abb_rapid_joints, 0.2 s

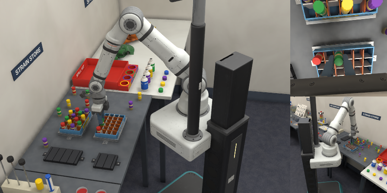R joints -44 38 118 0 24 8, 394 321 72, 1 1 -100, 59 -81 0, 21. Torso joints 532. Base. Camera -846 1051 1190, 63 -52 -57, -66 -75 -4
MoveAbsJ [-43.9,37.5,118.1,-0.2,23.6,7.9], vmax, fine, tool0;
g_MoveTo 20.7;
Set_torso [532.0];
Set_base [0.0,0.0,0.0];

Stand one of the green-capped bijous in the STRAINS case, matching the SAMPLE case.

MoveAbsJ [-43.9,38.7,118.0,-0.2,22.5,7.8], vmax, fine, tool0;
g_MoveTo 12.9;
